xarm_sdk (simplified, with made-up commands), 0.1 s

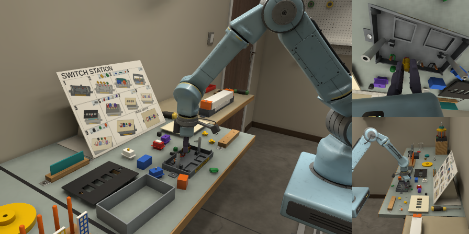R 503 217 41, 0 0 -100, -49 87 0, 13. Camera 125 903 437, 49 -80 -34, -84 -54 5
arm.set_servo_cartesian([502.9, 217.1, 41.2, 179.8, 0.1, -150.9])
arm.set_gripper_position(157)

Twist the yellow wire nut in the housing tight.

arm.set_servo_cartesian([505.9, 218.2, 40.2, 179.8, 0.1, -177.4])
arm.set_gripper_position(127)
